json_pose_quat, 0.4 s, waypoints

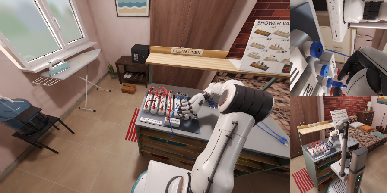R 536 41 956, 13 80 -59, -99 16 1, 7, tips 24 46 155, 25 88 157, 9 61 104, -14 58 91, -31 56 82. Base. Head 14 43. Camera 22 175 1541, 71 17 -69, 23 -97 0
{"arm": {"position": [0.536, 0.041, 0.956], "rotation": [0.344, -0.575, 0.680, 0.298], "gripper": 0.007, "thumb": [0.024, 0.046, 0.155], "index": [0.025, 0.088, 0.157], "middle": [0.009, 0.061, 0.104], "ring": [-0.014, 0.058, 0.091], "little": [-0.031, 0.056, 0.082]}, "base": [0.000, 0.000, 0.000], "head": [0.236, 0.757]}

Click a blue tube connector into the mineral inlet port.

{"arm": {"position": [0.537, 0.045, 0.968], "rotation": [0.313, -0.555, 0.695, 0.333], "gripper": 0.008, "thumb": [0.024, 0.045, 0.155], "middle": [0.009, 0.062, 0.104], "ring": [-0.014, 0.057, 0.094], "little": [-0.030, 0.055, 0.084]}, "base": [-0.001, 0.000, 0.000]}
